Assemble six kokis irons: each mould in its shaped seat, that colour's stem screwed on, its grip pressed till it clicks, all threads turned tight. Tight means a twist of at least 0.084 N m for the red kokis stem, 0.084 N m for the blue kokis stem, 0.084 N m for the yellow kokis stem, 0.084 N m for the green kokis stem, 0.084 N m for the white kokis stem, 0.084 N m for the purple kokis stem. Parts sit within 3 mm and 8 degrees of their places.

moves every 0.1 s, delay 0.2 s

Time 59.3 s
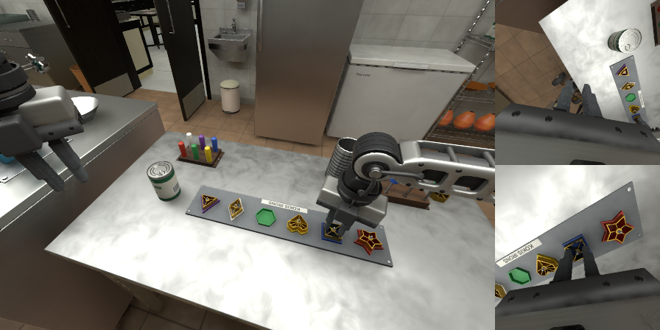C543 R549605307500600500586500449020e612541274 L432557300500600500583500556020e375515257 E503543

R532468511500510500500
R543475514500513500500
R549482516500515500500
R552487518500516500500
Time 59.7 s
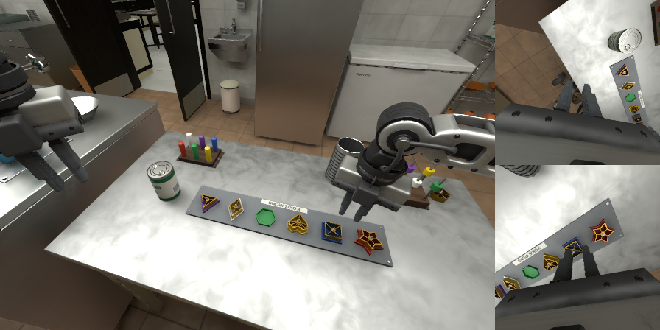C543 R557592310500600500581500442020e616536270 L432557300500600500583500556020e375515257 E503543

R552489518500516500500
R552490518500516500500
R552489518500516499500e505494490
R552489518500516499500e503493494
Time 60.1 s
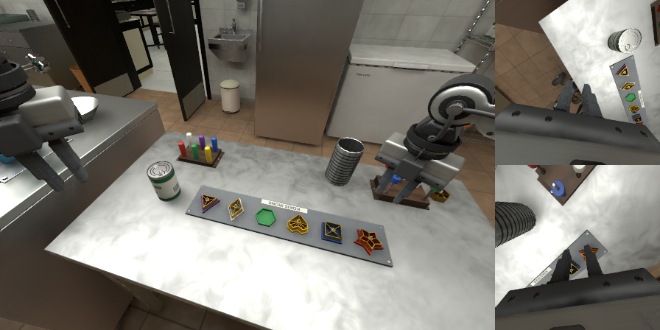C543 R579586318500600500566500425026e622533260 L432557300500600500583500556020e375515257 E503543

R552490518500516499500
R553491518500516500500
R552491518501516500500
R552494518501516499500
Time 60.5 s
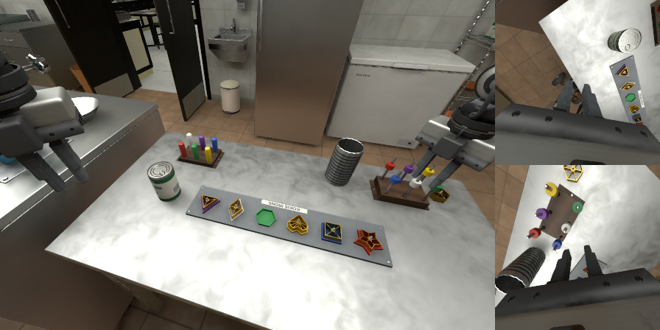C543 R601582326500600499546499411026e624532258 L432557300500600500583500556020e375515257 E503543

R550503518500516499500
R547516517500516499500
R535527513500515499500
R519534507500515499500
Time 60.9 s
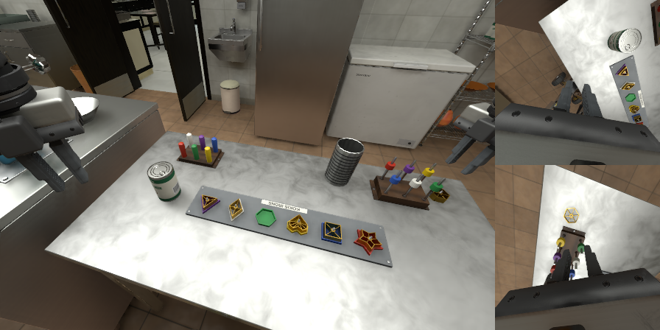C543 R623580333499600500523500403026e622531262 L432557300500600500583500556020e375515257 E503543

R507533503500514499500
R502526501501512499500
R500515501501508500500
R499506501500504500500
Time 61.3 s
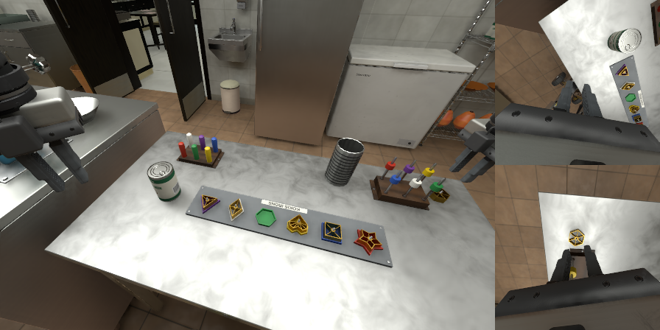C543 R634592337500600499501499400026e619535266 L432557300500600500583500556020e375515257 E503543

hold
hold
hold
R500507500
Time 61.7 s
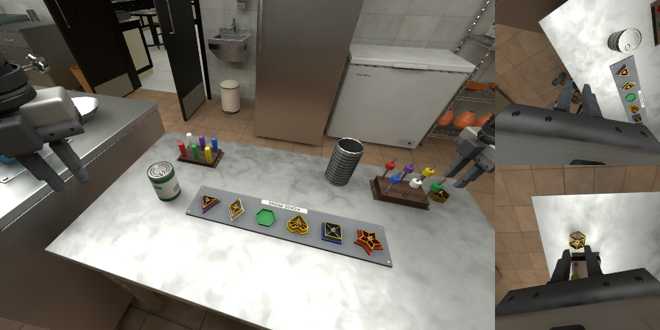C543 R633596337500600500493500400026e618537267 L432557300500600500583500556020e375515257 E503543

R500514500
R500518500
R500517500
R500516500
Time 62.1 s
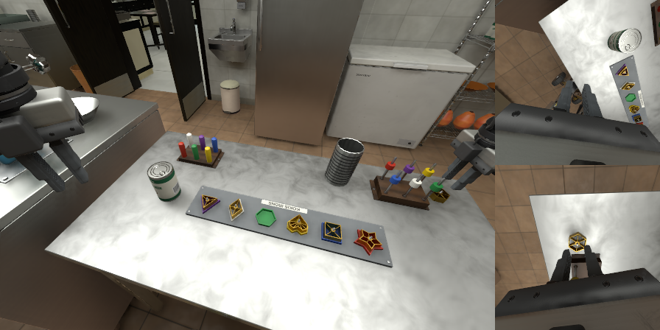C543 R633599337500600500493500400026e618538267 L432557300500600500583500556020e375515257 E503543

R500513500
R500509500
R500505500
R500503500
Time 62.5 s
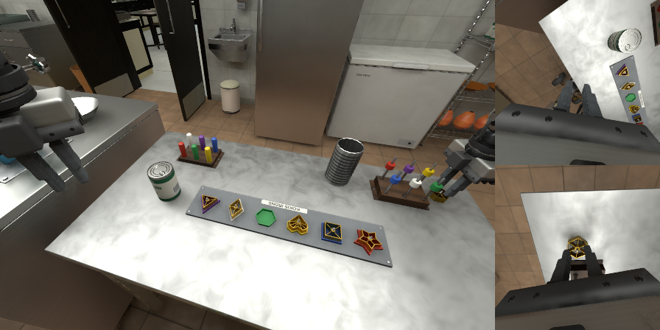C543 R633606337500600500493500400026e617540268 L432557300500600500583500556020e375515257 E503543

hold
hold
R500500500500500500474
hold
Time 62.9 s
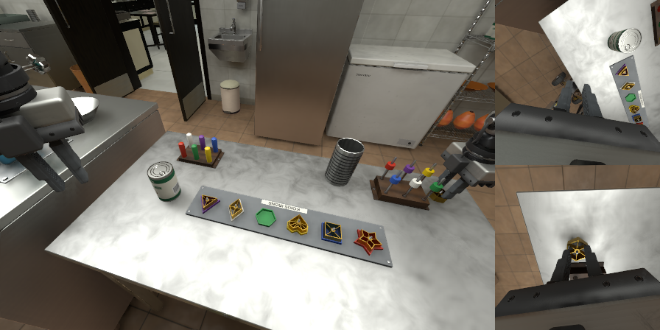C543 R633607337500600500493500400026e617541268 L432557300500600500583500556020e375515257 E503543

hold
hold
hold
hold
R500490500
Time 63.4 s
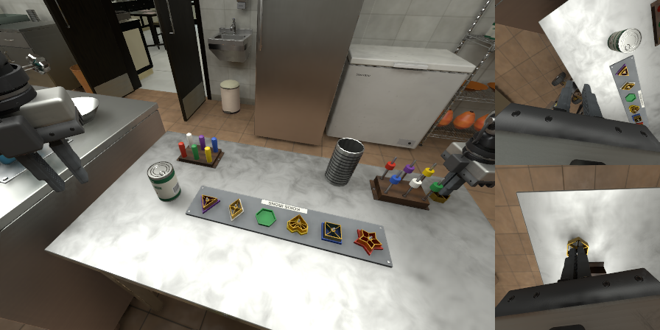C543 R633607337500600500493500400003e617541268 L432557300500600500583500556020e375515257 E503543

R500478500
R500463500
R500453500
R499446500
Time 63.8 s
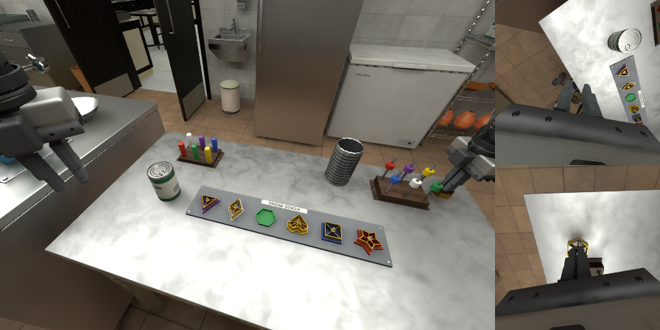C543 R633601337500600500493500400003e618539267 L432557300500600500583500556020e375515257 E503543

R494446499500499500500
R480454497e503482495 Le500500500
R465465495500498500500e504486492
R453481493
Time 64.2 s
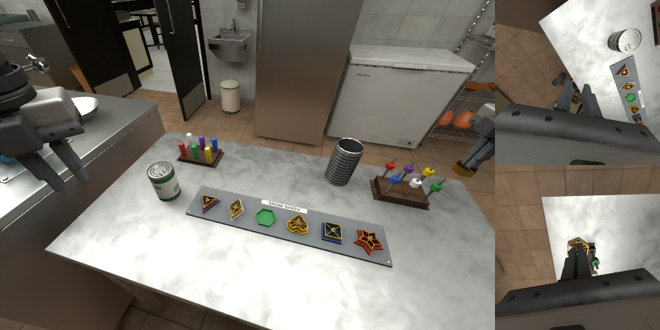C543 R631579337500600500494500400003e619532266 L432557300500600500583500556020e375515257 E503543

R447495492
R445504491499499501500
R444508492500498501500
R444509492500498501500
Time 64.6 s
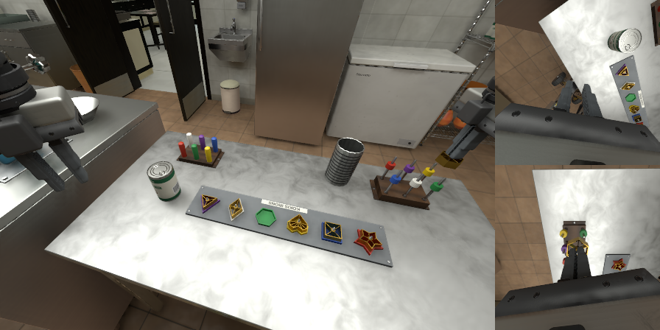C543 R611572333501600500496500400003e621528263 L432557300500600500583500556020e375515257 E503543

R444509492
R444509492500499500500
R444510492500498500500
R445509492e488501519
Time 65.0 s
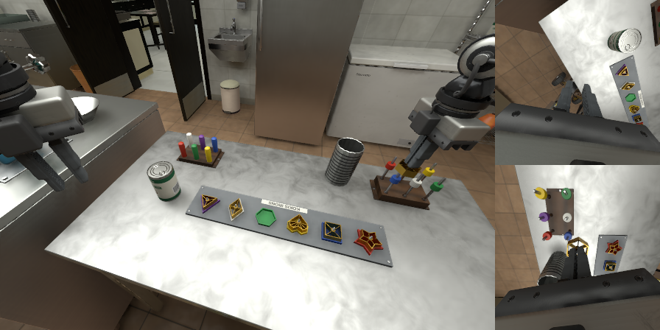C543 R587576330500600500498500400003e620530265 L432557300500600500583500556020e375515257 E503543

R445509492500498501500e485500521
R445509492e482502523
R445509491e479502525
R445509491500499500500e474504527
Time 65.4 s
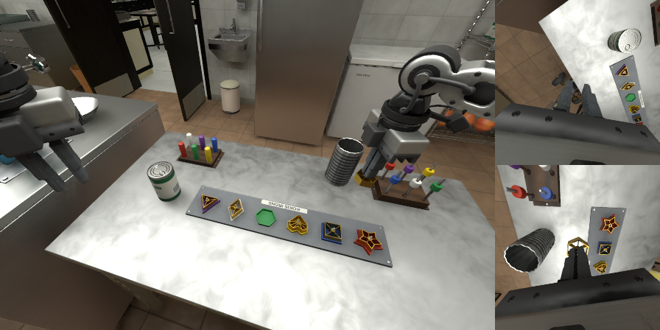C543 R564580326500600500501500400003e614531273 L432557300500600500583500556020e375515257 E503543

R445509492500498500500e470505528
R446509492e469505526
R446509492500498501500e466505525
R446510492e462507524
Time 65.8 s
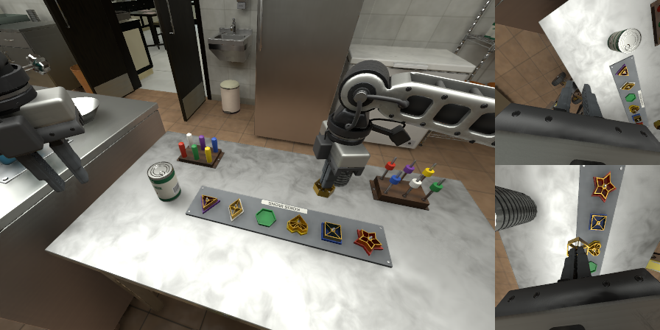C543 R540584322501600500503500400003e603533284 L432557300500600500583500556020e375515257 E503543

R448512492500498500500e460507522
R458517494e466509516
R469522496500499500500e475511510
R482520497500499501500
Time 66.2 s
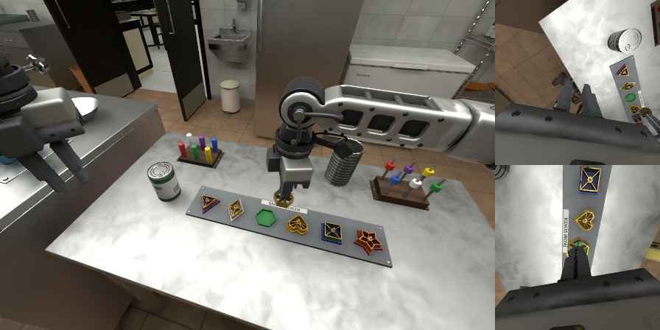C543 R517589319501600500505500400003e587535295 L432557300500600500583500556020e375515257 E503543

R493516498
R499509500
R500503500500499500500
hold
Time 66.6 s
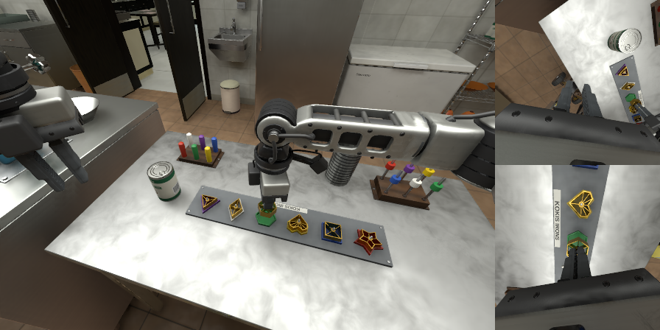C543 R511597318500600500506500400003e580540297 L432557300500600500583500556020e375515257 E503543

hold
R500505501
R500511501
R500514500
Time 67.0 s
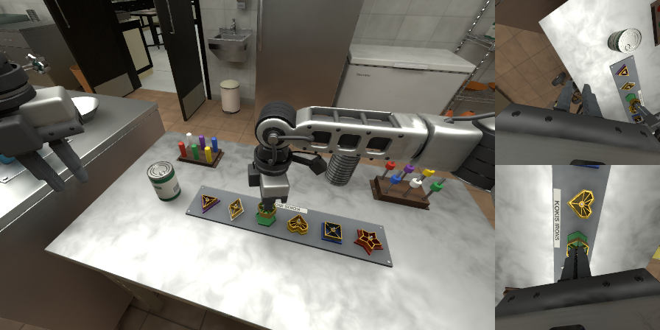C543 R511597318500600500507500400003e580540297 L432557300500600500583500556020e375515257 E503543

R500513500
R500511500
R500508500
R500506500
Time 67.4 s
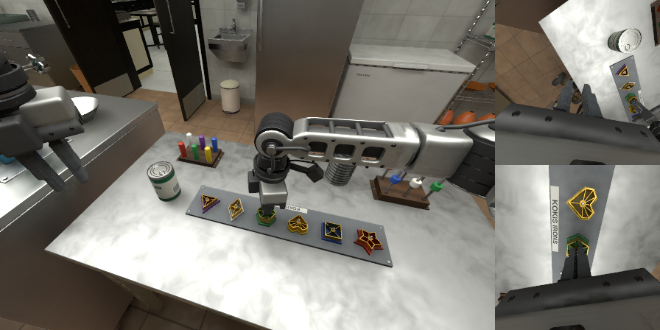C543 R511603318500600500507500400003e580543297 L432557300500600500583500556020e375515257 E503543

R500504500
hold
hold
R500501500500500500517
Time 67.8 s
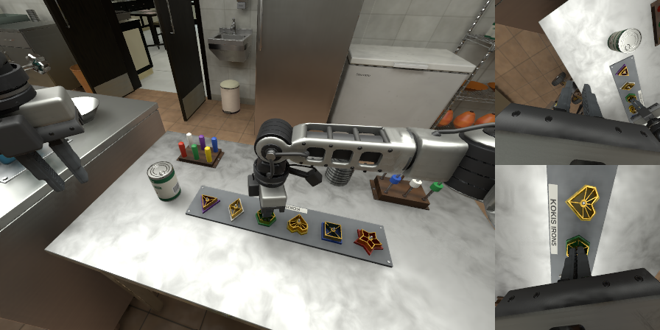C543 R511605318500600500507500400003e579544297 L432557300500600500583500556020e375515257 E503543

hold
hold
hold
R500498500
R501490500
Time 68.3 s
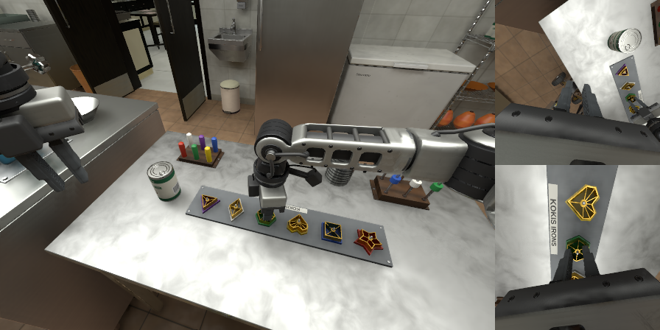C543 R511606318500600500507500400020e579544297 L432557300500600500583500556020e375515257 E503543

R503479501500500500515
R512469503500498500500
R524464505500497500500
R537469508500495500500
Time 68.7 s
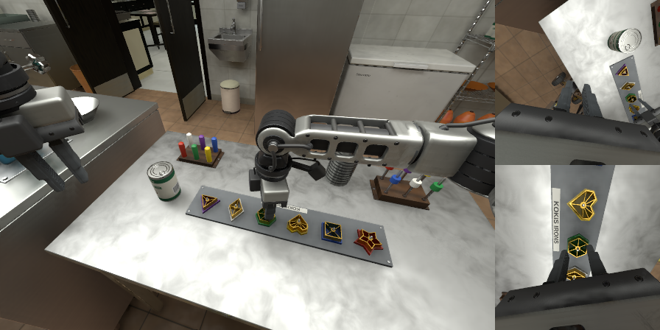C543 R512600318500600500508500400035e580542297 L432557300500600500583500556020e375515257 E503543

R547478511500494500500
R552486512500493500500
R554491512500493500500
R554494512500494499500
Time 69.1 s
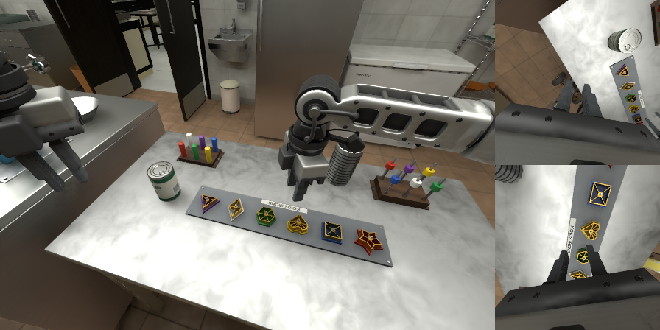C543 R529588322500600500515500401035e592535292 L432557300500600500583500556020e375515257 E503543

R555494512499494499500
R554494512499493500500
R554494512500493500500
R555495512500494499500
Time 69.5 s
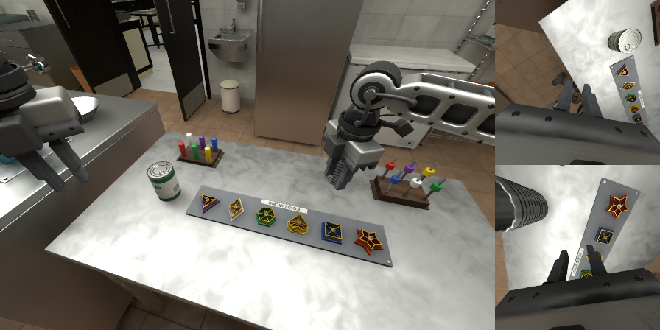C543 R552585327500600500525500403035e606534282 L432557300500600500583500556020e375515257 E503543

R555494512500494499500
R554494512500493500500
R554494512501493500500e511494486
R554494512500493500500
